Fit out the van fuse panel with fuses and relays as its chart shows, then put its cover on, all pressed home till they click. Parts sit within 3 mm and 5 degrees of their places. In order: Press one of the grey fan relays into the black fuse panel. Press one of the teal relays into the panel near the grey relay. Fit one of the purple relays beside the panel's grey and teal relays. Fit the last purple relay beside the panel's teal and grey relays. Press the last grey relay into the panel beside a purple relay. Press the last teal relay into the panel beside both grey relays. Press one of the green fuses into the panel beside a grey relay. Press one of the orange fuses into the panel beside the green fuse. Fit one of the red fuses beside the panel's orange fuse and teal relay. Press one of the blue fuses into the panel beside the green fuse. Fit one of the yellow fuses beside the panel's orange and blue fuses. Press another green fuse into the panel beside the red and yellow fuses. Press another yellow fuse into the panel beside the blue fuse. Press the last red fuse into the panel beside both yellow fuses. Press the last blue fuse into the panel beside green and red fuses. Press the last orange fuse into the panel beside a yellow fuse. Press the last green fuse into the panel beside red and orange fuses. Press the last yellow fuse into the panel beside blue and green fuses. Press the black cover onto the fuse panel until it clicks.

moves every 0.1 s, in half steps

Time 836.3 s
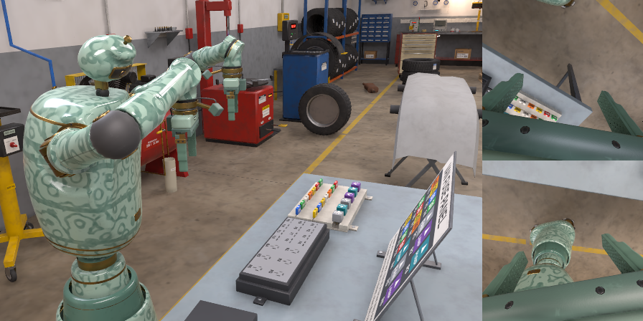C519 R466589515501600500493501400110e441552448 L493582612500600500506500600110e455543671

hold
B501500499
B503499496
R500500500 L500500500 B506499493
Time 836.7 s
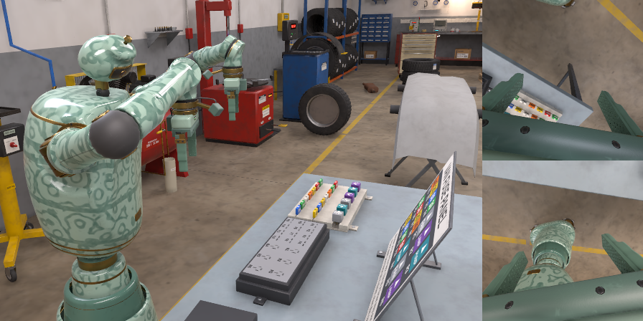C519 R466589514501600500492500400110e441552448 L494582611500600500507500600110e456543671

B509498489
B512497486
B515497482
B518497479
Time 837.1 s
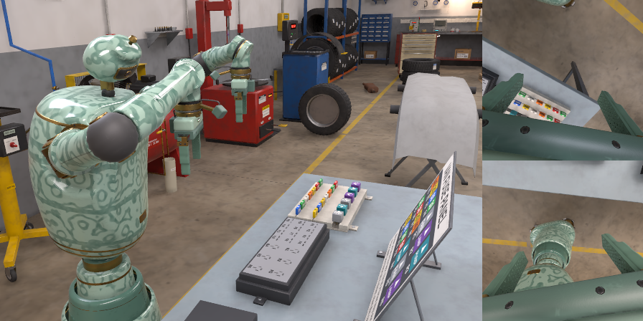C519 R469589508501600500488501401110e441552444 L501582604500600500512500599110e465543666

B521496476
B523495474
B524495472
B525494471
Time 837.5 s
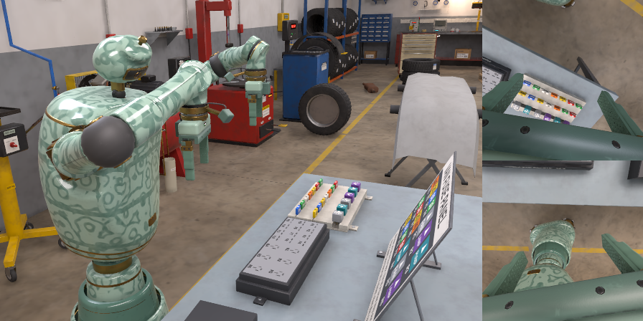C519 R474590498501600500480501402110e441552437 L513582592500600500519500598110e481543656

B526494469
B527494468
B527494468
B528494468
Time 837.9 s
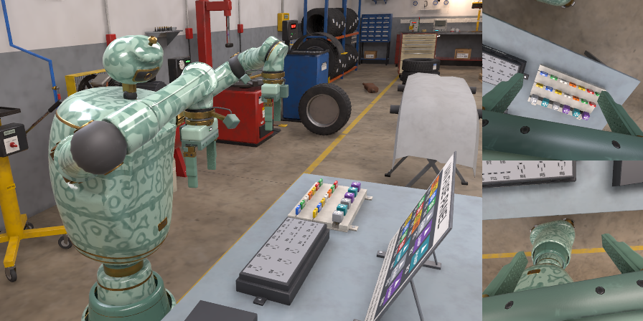C519 R479590486501600500471501404110e439552428 L526582575500600500528500596110e500543643

B527494469
B526494470
B524495472
B522495474
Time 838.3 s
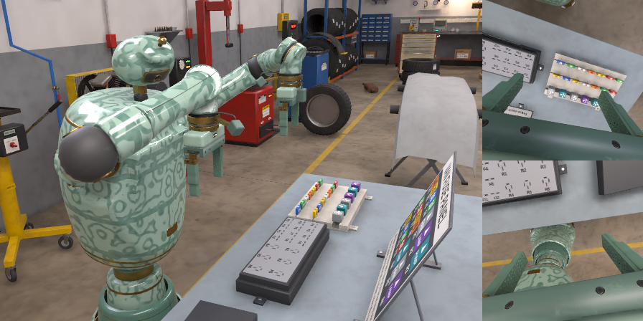C519 R482590474501600500463501407110e438552420 L537582559500600500536500593110e516543629

B521496476
B518496479
B516497481
B513497485
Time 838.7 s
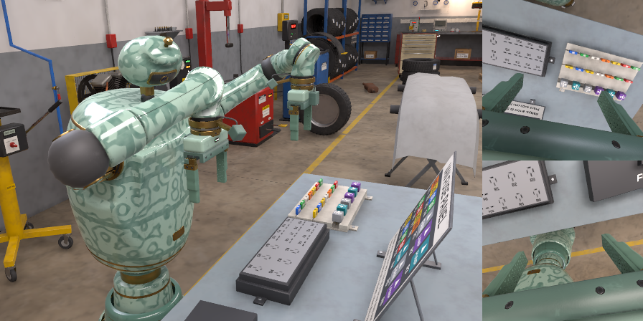C519 R483590466501600500458501409110e436552414 L543582548500600500542500591110e528543617

B510498488
B507499492
hold
hold
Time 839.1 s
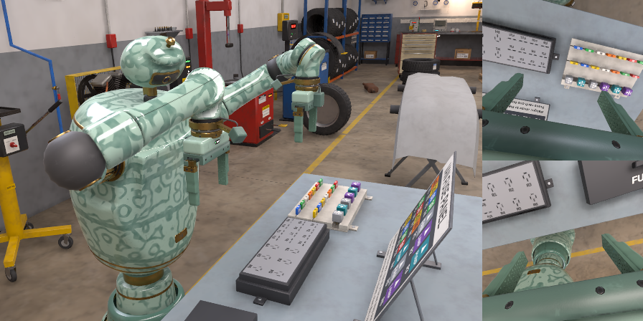C519 R484590464501600500456501410110e435552412 L545582544500600500543500590110e532543613

hold
hold
hold
hold
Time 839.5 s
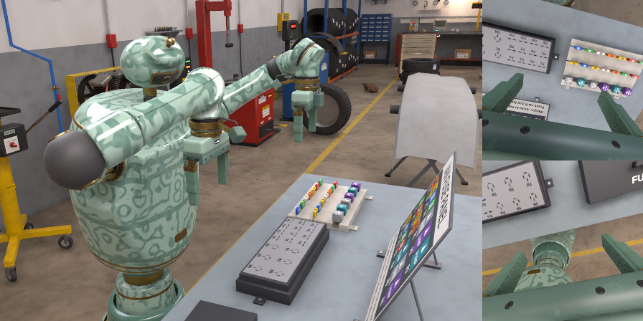C519 R484590464501600500456501410110e435552412 L545582544500600500543500590110e532543613

hold
R499498501 L499496501
R497488500e494486503 L497486500e490478502
R496470501e489466506 L496470501e480454503
R496452501e486450509 L496452501e476438502
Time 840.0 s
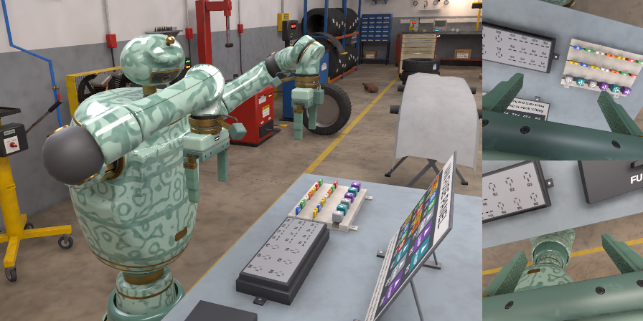C519 R483587464501600500456501410110e434549412 L545579544500600500543500590110e530539613

R497446503499500499500e487446510 L496446501499500499500e477436500
R499454501e489450509 L499454501e482442499
R500460500e490454507 L501460501e484448499
R501460499e490454507 L500460500e487452499
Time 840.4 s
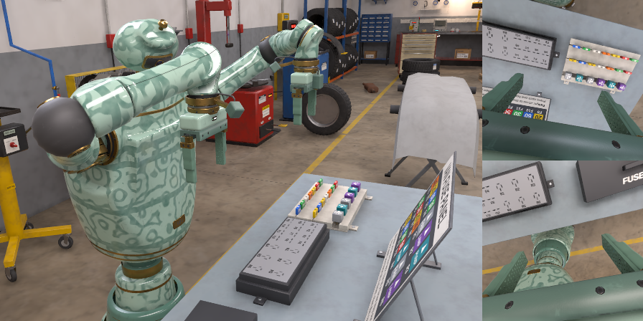C519 R483577464501600500456500410110e432538414 L544569544500600500544500590110e526526613

R500456500e490452507 L500456500e487450496
R499460501e490454507 L500460500e489452495
R500472500501500501500e493460504 L501472499e493458496
R501488499e496478501 Le497474497
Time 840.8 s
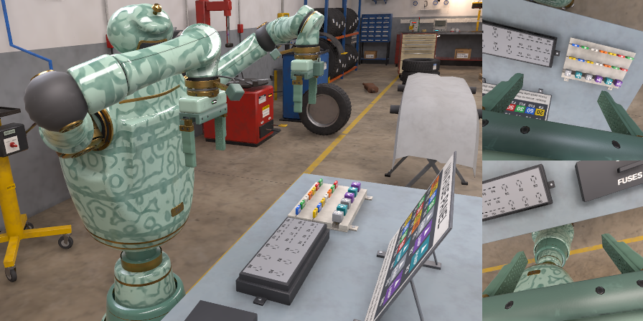C519 R483569464501600500456500410110e430528416 L544561544500600500544500590110e523517612

hold
hold
L500496500500500500500
hold
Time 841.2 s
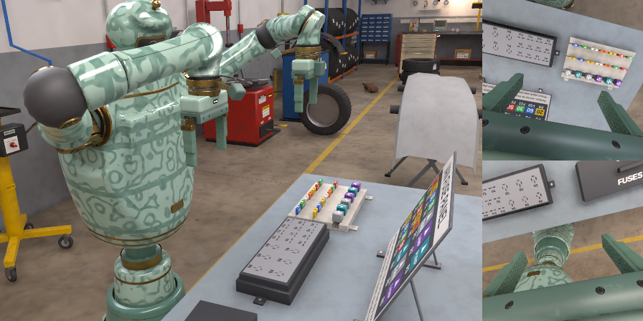C519 R483569464501600500456500410110e430528416 L545561544500600500544500590110e523516612

R499498501 E502500
E518500
E545500
E570500
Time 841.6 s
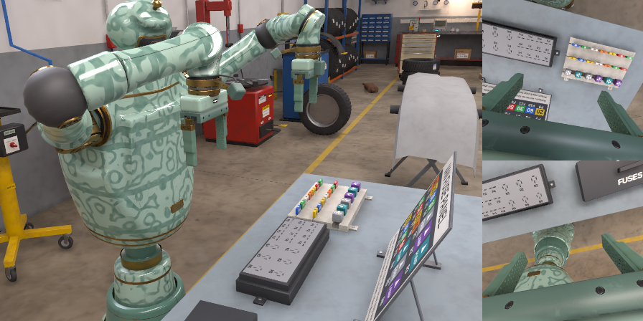C519 R484569464501600500456500410110e430528416 L545561544500600500544500590110e523515612

E577500
E560500
hold
hold
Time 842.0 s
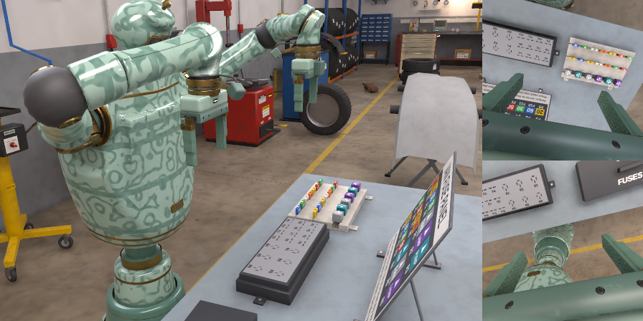C519 R483569464501600500456500410110e430528416 L545561544500600500544500590110e523515612

hold
hold
hold
hold
R490510485500516500460 L509520500500514500460
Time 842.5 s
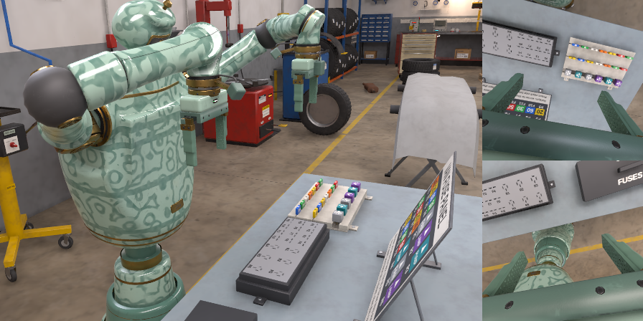C519 R483569464501600500455500411110e430528416 L545561544500600500544500590110e523515612

R481520469500530500460 L518540500500528500460
R477528462500536500460 L524554499500534500460
R477528462500538500465 L523556497500536500460
R477526462500538500500 L524554499500536500500
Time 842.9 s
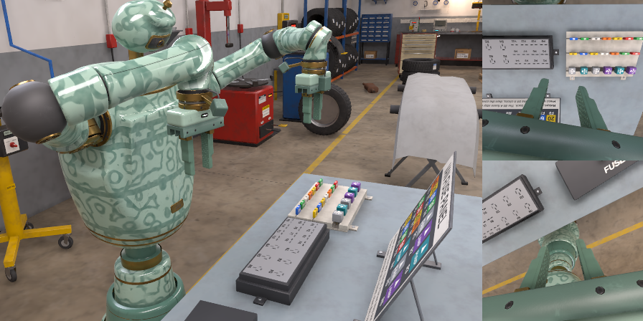C519 R479575456501600500433501426040e423532412 L550572544500600500565500576041e528523612

R476526460500538500500 L524554499500538500500
R476528460498538501500 L524554499499536498500
R477528462498538501500 L524556499499536498500
R475528463500538500500 L524556499500538500500
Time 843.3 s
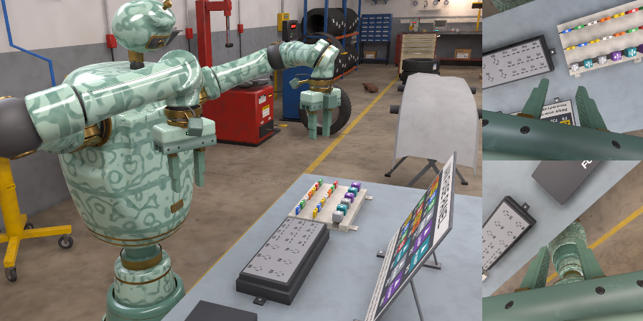C519 R474581447501600500415501447040e414538409 L555584543500600500583500556041e532533612

R475526463500538500500 L524554499500538500500
R477526462500538500500 L523554497499536498500
R476528460498538501500 L524556499499536498500
R477528462498538501500 L524554499500536500500
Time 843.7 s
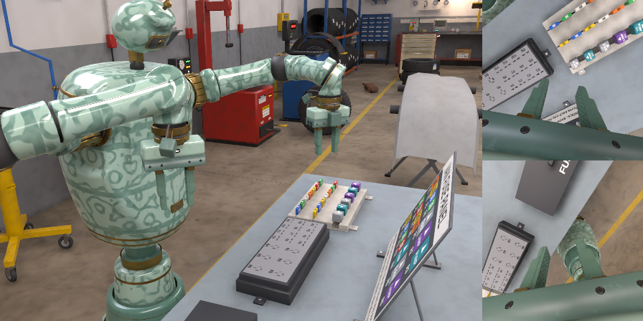C519 R469587439500600500404500472040e406543408 L560596543500600500595500532041e534542610

R477526462500538500500 L524554499500536500500
R477526462500538500500 L524556499499536498500
R475528463498538501500 L524556499499536498500
R477528462498538501500 L523556497500538500500
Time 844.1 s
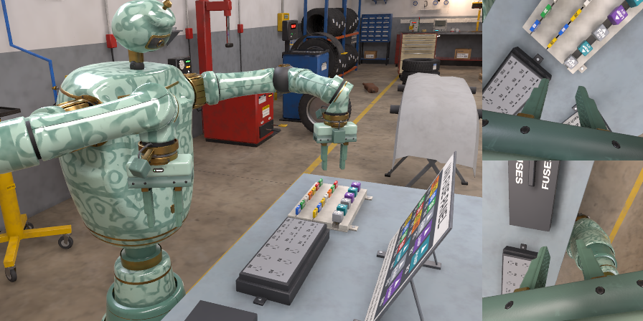C519 R464593431500600500400500500040e397548407 L566607543500600501600500506041e536551609

R477528462500538500500 L521554498498538501500
R476526460500538500500 L520556499497536499500
R475526463500538500500 L518556500499536498500
R478526464498536501500 L513558500499536498500
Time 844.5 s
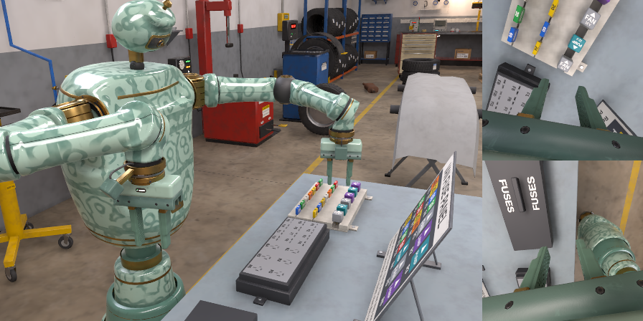C519 R459598423500600500404500527040e390551408 L570619543500600500598501479041e536559607

R481524467498532501500 L511558499499536498500
R488514481500520500500 L506556499499534498500
L503548501500530500500
R498498501 L501528502500518500500
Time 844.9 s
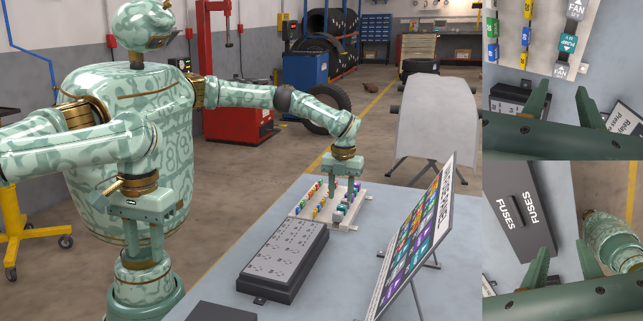C519 R458601420500600500408500538040e386553409 L571630543499600500590501457041e536567605

hold
hold
hold
hold
L498520505499498498500
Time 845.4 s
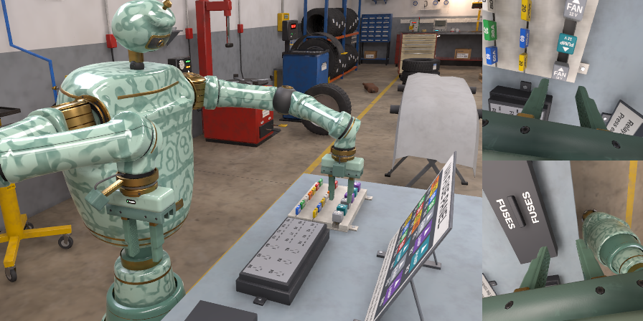C519 R457601420500600500408500538040e386553409 L571631543500600500590500456041e536568605

L496540511
L495548512500498500500
L498544510
L498540505501498497500
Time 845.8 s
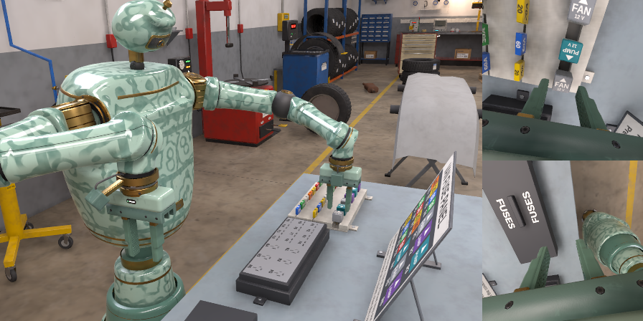C519 R457601420500600500408500538040e386553409 L571640545500600500590500457041e535572606

L498534501
L498526501
L498516501
hold
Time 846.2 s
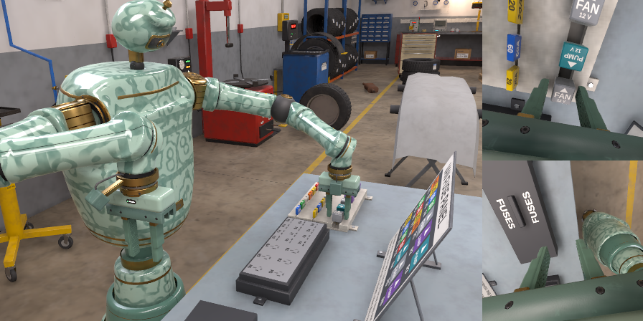C519 R457601420500600500408500538040e386553409 L571645545501600501591499458041e534575605

L500500500
L500500500500500500460
hold
hold
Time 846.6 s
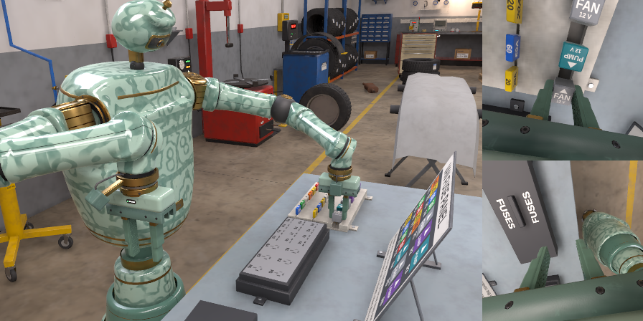C519 R457601420500600500408500538040e386553409 L571646545501600501591499458027e534575605

hold
L500494500
L500474500
L497448499500502500500
L493434495500508500500
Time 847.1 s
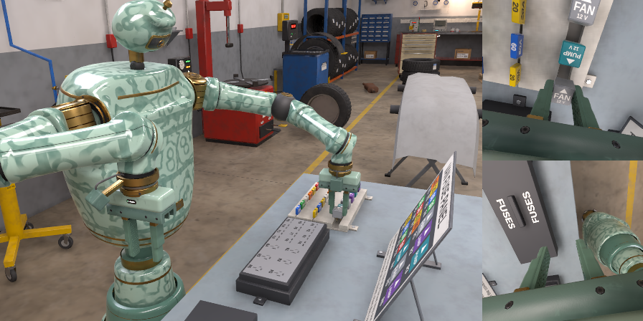C519 R458601420500600500408500538040e386553409 L571641545502600500590499457027e535573606

L485432487501516502500
L475440477501526502500
L467452465500534500500
L458468456500536500500
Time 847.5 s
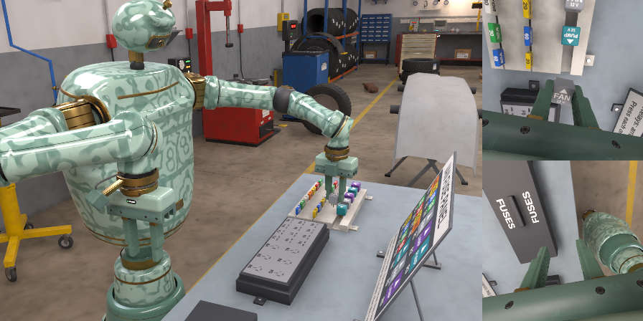C519 R457601420500600500408500538040e386553409 L566628540501600500582499443027e536567605

L454478451501538502500
L451488451501538502500e505490469
L451494451500538500500
L450496449498538501500
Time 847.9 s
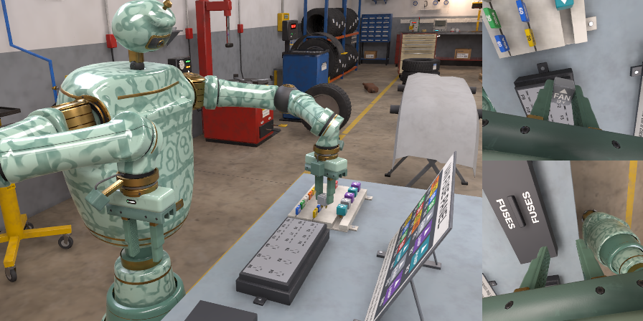C519 R457601420500600500408500538040e386553409 L556626530501600501563500422027e537566599

L450496449498536501500
L451496451500536500500
L450498449500538500500
L450496449498538501500
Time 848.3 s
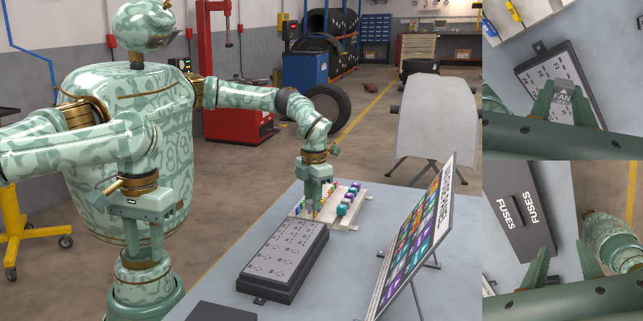C519 R457601420500600500408500538040e386553409 L546625519501600500540500408027e537567590

L448496450498538501500
L451496451500536500500
L451498451500536500500
L450498449500538500500
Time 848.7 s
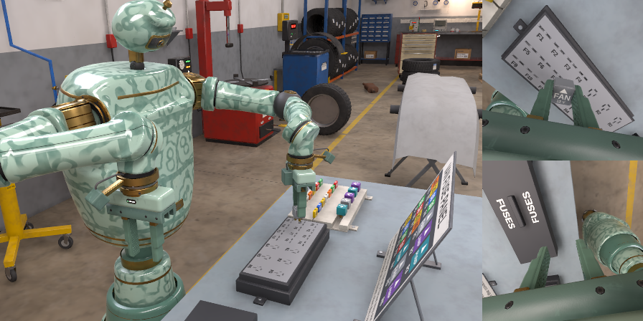C519 R457601420500600500408500538040e386553409 L536625508500600500514500401027e536568580

L451496451498538501500
L450496449498536501500
L450496449498536501500
L450498449500538500500
